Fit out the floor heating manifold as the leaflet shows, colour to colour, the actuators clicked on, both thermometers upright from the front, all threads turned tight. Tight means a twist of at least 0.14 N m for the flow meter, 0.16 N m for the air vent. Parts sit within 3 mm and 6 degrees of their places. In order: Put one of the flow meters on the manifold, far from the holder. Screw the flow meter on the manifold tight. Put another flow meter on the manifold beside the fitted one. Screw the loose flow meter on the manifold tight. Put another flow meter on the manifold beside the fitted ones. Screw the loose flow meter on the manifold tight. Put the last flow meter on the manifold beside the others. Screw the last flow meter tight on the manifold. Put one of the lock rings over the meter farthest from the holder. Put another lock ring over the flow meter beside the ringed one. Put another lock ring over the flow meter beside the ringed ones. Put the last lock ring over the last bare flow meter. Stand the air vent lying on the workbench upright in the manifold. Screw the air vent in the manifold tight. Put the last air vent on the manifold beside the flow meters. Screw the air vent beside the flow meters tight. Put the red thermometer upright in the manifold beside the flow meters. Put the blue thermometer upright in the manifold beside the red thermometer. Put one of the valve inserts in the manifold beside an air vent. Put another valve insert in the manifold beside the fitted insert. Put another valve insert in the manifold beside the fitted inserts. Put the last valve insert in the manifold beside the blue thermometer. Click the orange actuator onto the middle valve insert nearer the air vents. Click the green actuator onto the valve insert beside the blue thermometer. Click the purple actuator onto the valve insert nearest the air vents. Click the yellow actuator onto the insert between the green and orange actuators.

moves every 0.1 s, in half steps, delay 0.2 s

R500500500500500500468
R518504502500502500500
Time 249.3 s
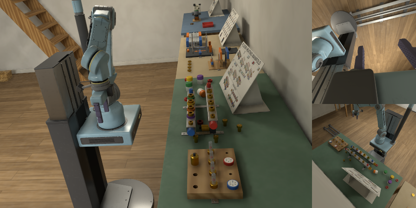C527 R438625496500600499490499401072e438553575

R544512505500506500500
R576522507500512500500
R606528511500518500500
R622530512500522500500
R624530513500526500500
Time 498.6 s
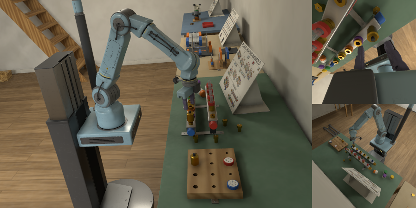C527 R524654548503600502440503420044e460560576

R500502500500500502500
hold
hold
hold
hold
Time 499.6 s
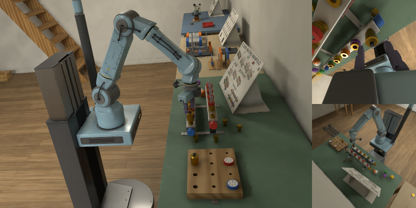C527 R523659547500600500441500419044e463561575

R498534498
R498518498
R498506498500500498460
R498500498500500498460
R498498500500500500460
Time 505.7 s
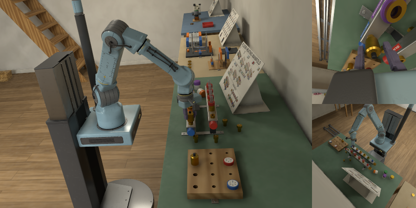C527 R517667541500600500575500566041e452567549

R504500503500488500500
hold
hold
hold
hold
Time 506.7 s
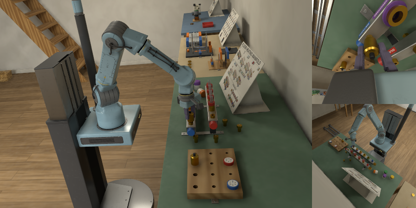C527 R518667541501600500577500563031e453568548

R499502514500608502500
R501502515502610502500
R504502513501608504500
R506504511501610504500
R508504510501610504500
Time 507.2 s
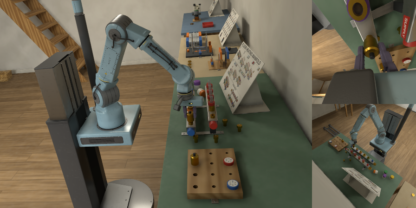C527 R517667545501600500594499465031e456564559

R511504508501608504500e520500520
R511504506501608504500
R514504503501610504500
R512504500501608504500
R513504498502608502500
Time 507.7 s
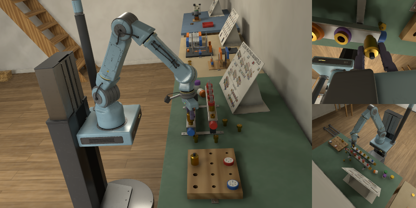C527 R520667547501600499517499401031e461563567

R511504494502610502500
R510504492504608503500
R508504489504610503500
R506504489502608502500
R502504488502608502500
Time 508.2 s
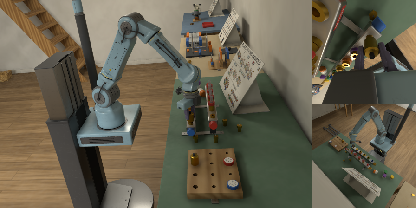C527 R524667546501600499423500436031e467564574

R501504486502610502500
R498504487502608502500
R496504487502608502500e515508515
R492504488502610502500
R492504490502608502500
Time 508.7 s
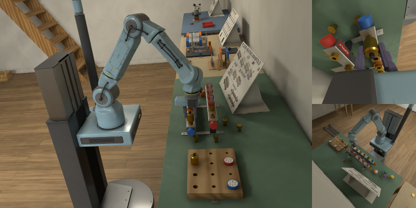C527 R524667542501600499406501534031e472565580

R489504492502608502500
R487504495502608502500
R486504497502610502500
R488504500502598502500
R494504501502558502500
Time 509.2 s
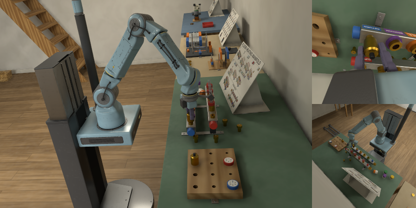C527 R521667540501600500482501598031e476567586

R498504500502520502500
hold
hold
R502504500500498500510
hold
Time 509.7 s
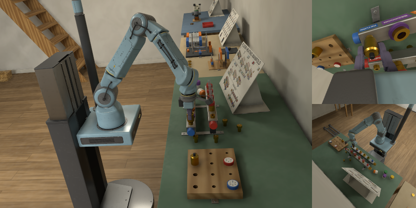C527 R520667540501600500519500598031e478568591

hold
hold
R500500500502496500500
R503500496502478500500
R505500495500456500500
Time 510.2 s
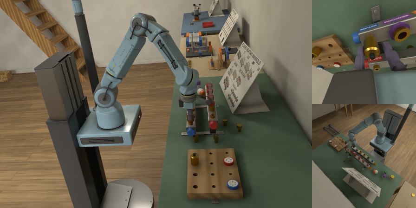C527 R520667540501600500518500598041e479568591

R511500498500424500500
R516500501500398500500
R517500506500390500500
R514500511500390500500
R511500515500390498500
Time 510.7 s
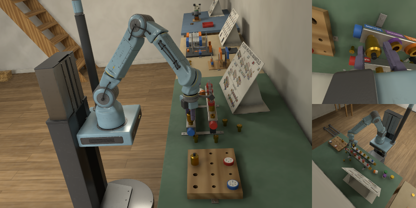C527 R523667539500600500453500588041e477568585

R509500516502388498500
R505500517500388500500
R503500517500386500500
R498498518500388500500
R494500517500388498500
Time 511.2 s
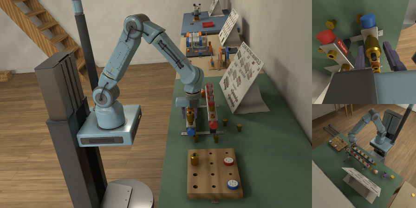C527 R525667544500600500400500502041e473566579

R489500516502388498500
R487500514500386500500
R485500511500386500500e475492473
R482500507500388498500
R482500500500388498500
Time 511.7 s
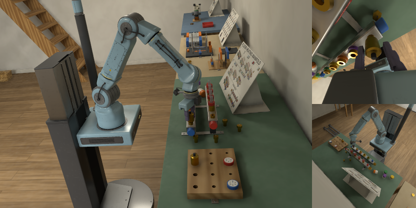C527 R523667548500600500451500413041e467564573

R482500500500390500500
R483500494500392500500
R484500491502394498500
R486500489502392498500
R490500488500394498500
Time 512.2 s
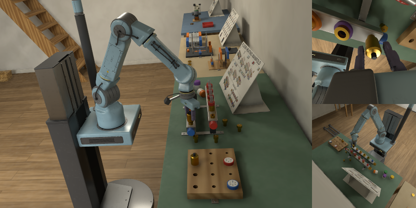C527 R518667548500600500553500415041e460563565

R493500484500394498500
R495500483500396498500
R500498482500394498500
R502498482500392498500
R506500483500392498500
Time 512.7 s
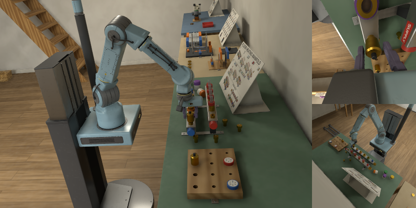C527 R516667544500600500600500500041e455564556

R509500485500396500500
R510502492500418500500
R509500498500454500460
R504500501500482500500
hold
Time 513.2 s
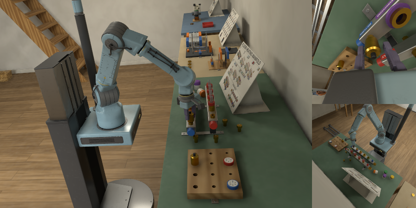C527 R518667540500600500562500578040e452568547

hold
hold
R495502503500530500500
R492502509500574500500
R491502513502600502500
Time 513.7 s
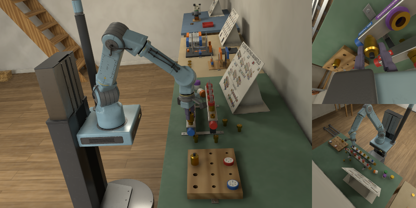C527 R518667541500600500561500579030e453569546

R493502513502608502500
R497504516500612502500
R499504514500612502500
R503504515500610502500
R505504513501610504500
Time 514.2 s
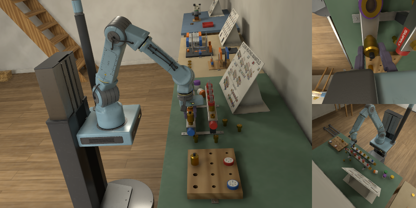C527 R517667544501600500600499496030e455565555

R508504512501608504500e518500524
R510504510501610504500
R511504508501610504500
R513504505501610504500
R514504503501610504500
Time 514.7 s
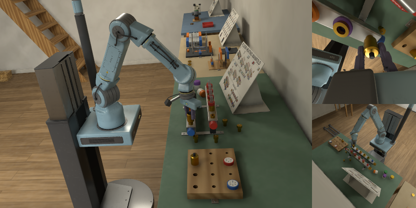C527 R519667547501600500547499412030e459563564

R515504499502610502500
R513504496502610502500
R511504494502610502500
R510504492502610502500
R508504489502612502500
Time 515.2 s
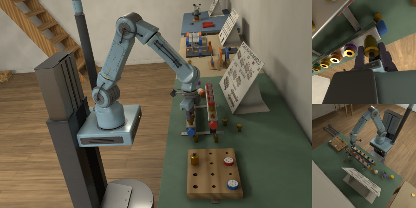C527 R523667547501600499448500415030e465564571

R505504487502610502500
R503504486502612502500
R501506486502610502500
R496506487502608502500
R494504489502608502500e515506515
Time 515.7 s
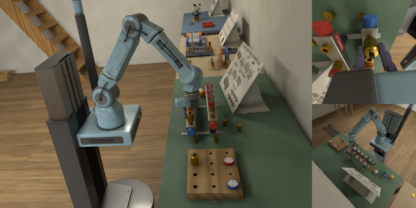C527 R524667543501600499400501503030e471565578

R492504488502610502500
R490504490502610502500
R487504493500608502500
R487504495500610502500
R486504499502610502500
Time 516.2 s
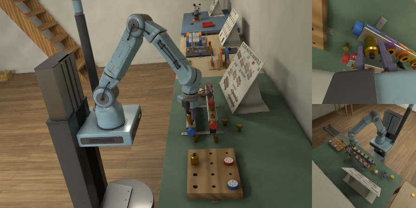C527 R522667540501600500452501588030e475567584

R490504500502580502500
R496504501502536502500
hold
hold
R500504500500500500510
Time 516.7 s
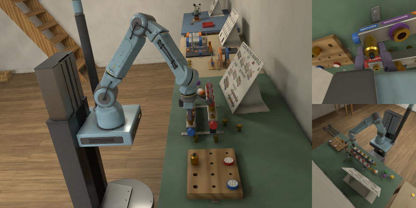C527 R520667540501600500518500598030e478568591

hold
hold
hold
R502500500502496500500
R503500496502478500500
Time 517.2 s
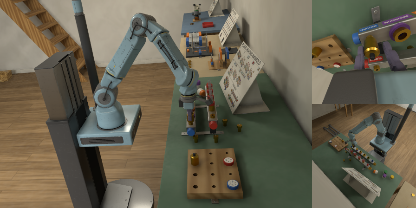C527 R520668540501600499518500598041e478568591

R507500493500456500500
R511500496500424500500
R516500503500398500500
R517500507500390500500
R514500511500390500500
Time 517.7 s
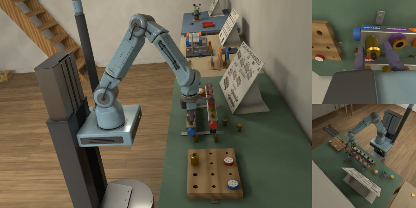C527 R522668539500600500473500596041e478568587

R512500513502390498500
R509498516502390498500
R505500517500388498500
R502500519500388500500
R498500518500390500500
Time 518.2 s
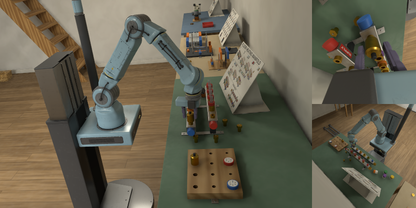C527 R525667543500600500403500522041e474566579

R494500517500388498500
R489500514500388498500
R487500514500386500500
R484500511500390500500
R482500507500390498500e473494470
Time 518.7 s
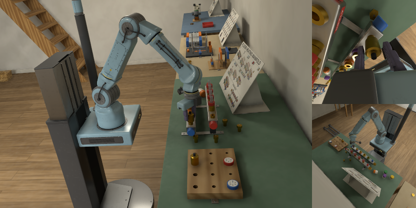C527 R524668547500600500434500425041e468564574

R481500502500390498500
R482500498500388498500
R485498495500390498500
R484500491500392500500
R486500489500394500500
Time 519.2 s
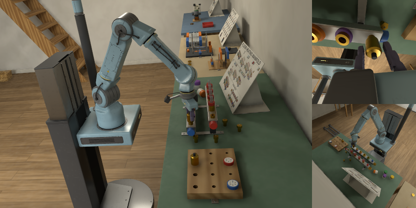C527 R519668548501600500534499406041e461563566

R488500487502392498500
R493500484502394498500
R495500483500392498500
R499500484500394498500
R502500482500394498500
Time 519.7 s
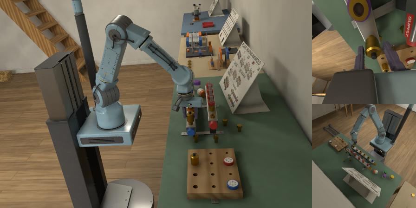C527 R516668545500600500598500481041e456564558

R506500483500394498500
R509500485500394498500
R510500490500416500500
R509500498500452500460
R505500503500480500500
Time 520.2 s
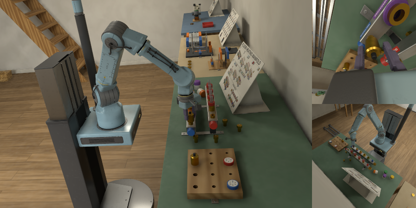C527 R517668540500600500570500572041e452568548

hold
hold
hold
hold
hold
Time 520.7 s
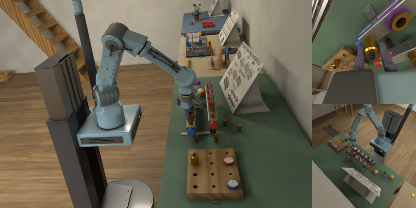C527 R518667540500600500558500581031e453569546

R498502502500530500500
R494502507500574500500
R494502511500602502500
R495502513500610502500
R497502514500610502500
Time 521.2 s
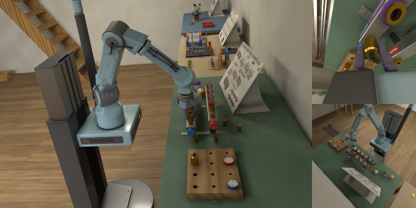C527 R517667542500600500583500555030e453568548

R499502514500606502500
R504502513501608504500
R505504513501608504500
R508504512501608504500e518498524
R508504510501610504500
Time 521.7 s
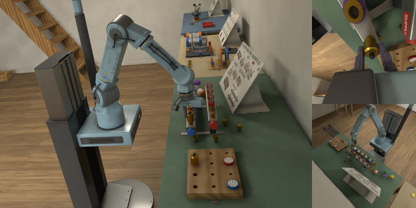C527 R517667545501600500589499455030e457564559

R511504506501610504500
R511504504501608504500
R512504502501610504500
R512504500501610504500
R511504496502610502500
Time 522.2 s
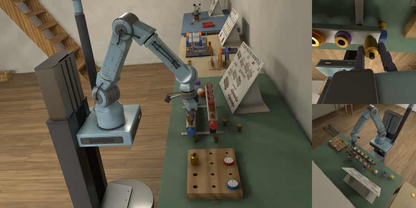C527 R521667547501600499507499400030e462563567

R511504494502610502500
R508504491504608503500
R506504491504608503500
R504504489502608502500
R502504488502610502500
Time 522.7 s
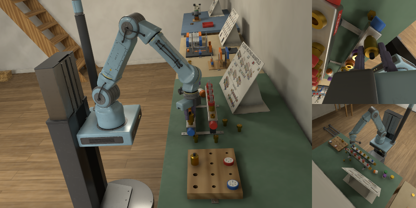C527 R524667546501600499417500444030e468564574

R500504488502608502500
R496504487502608502500e518508514
R494504489502608502500
R492504490502608502500
R489504492502608502500
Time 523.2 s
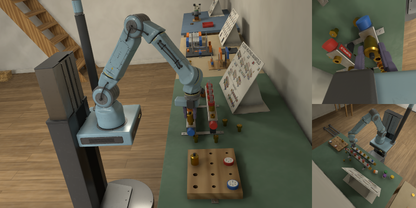C527 R524667542501600499410501543030e473566580

R489504494502610502500
R488504498502610502500
R488504500502608500500
R492504500502582500500
R498504500502536500500
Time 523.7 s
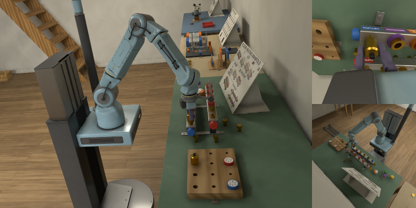C527 R521668540501600499492501600030e477568587

R500504500
hold
R502504500502500500510
hold
hold
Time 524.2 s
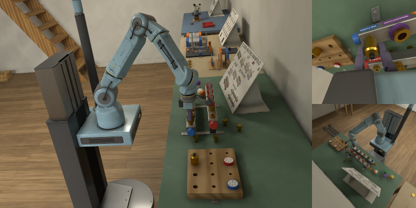C527 R520668540501600500518500598030e479568591

R500500500500498500500
hold
R500500498500488500500
R503500495500468500500
R509500496500440500500
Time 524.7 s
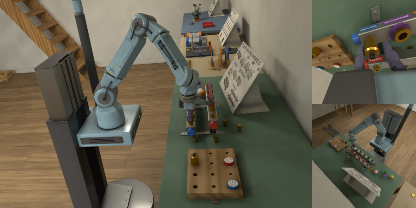C527 R520668540500600500517500599040e479569591

R514500501502410500500
R517500506502392500500
R517500507500388498500
R514500513500386498500
R509500514500388500500
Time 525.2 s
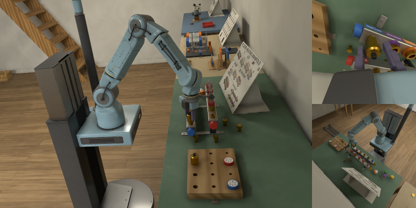C527 R523668540500600500444500583041e477568584

R507500516500388500500
R505500517500390498500
R500500518500388498500
R494500519500388500500e477492473
R491500516500390500500
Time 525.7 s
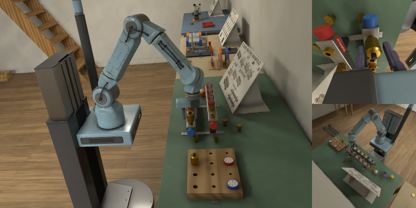C527 R525668544501600500400501490041e472566578

R489500514502388500500
R487500512502388500500
R484500509500388498500
R481498504500388498500
R482498500500390498500
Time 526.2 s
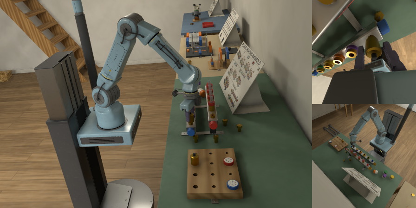C527 R523668548500600500461500408041e466564571

R482500496500388498500
R483500494500390498500
R485500491500394498500
R488500487500396500500
R491500486500394500500
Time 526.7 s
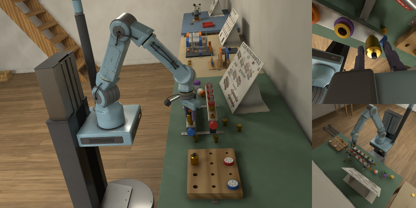C527 R518668547501600500561500421040e460563564

R495500485502394498500
R495500483502394498500
R500500482500394498500
R506500483500394498500
R507500483500394498500
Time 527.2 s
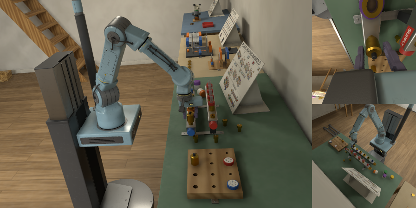C527 R516668543500600500599500511040e455565555

R509500487500402498500
R509500494500436500500
R508500500500470500460
hold
R500500502500498500500
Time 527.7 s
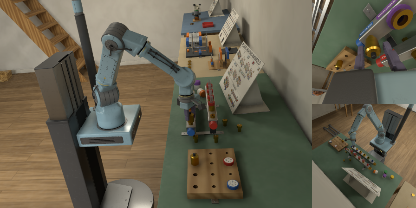C527 R518668540500600500561500579040e452569546

hold
hold
hold
R498502500500510500500
R495502505500548500500
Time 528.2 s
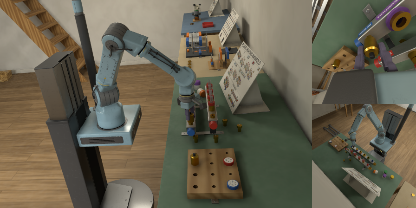C527 R518668540500600500559500581030e453569546

R492502509500586502500
R493504513500604502500
R495504515500610502500
R497504514502610502500
R501504515501610504500e514494529
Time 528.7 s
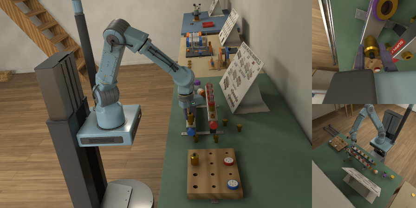C527 R517668542501600500596499529030e454566551

R503504515501610504500e517496528
R505504513501610504500
R508504512501612504500
R510504510501610504500
R511504506501608504500
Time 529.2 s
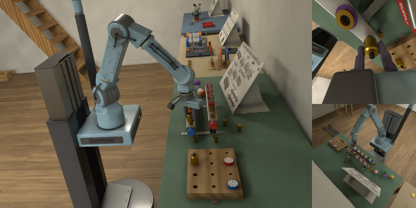C527 R518668546501600500573499431030e458564561

R513504505502610502500
R514504501502610502500
R513504498502610502500
R513504496502610502500
R512504492502612502500
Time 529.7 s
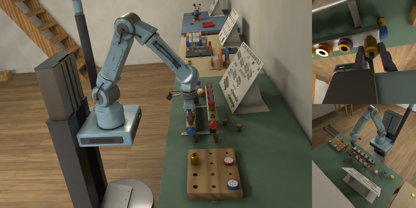C527 R522668547501600499479499402030e464563569

R508504491502610502500
R506506489502612502500
R504506489502610502500
R501506486502610502500e518508512
R498506487502610502500
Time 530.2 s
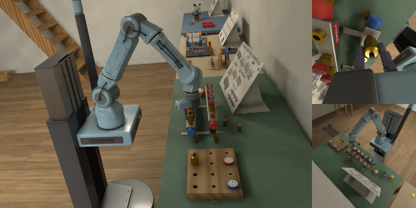C527 R524668545501600499404500470030e470565576

R496504487502612500500
R494504489502610500500
R492504490502608500500
R489504492502612500500
R487504493502610502500
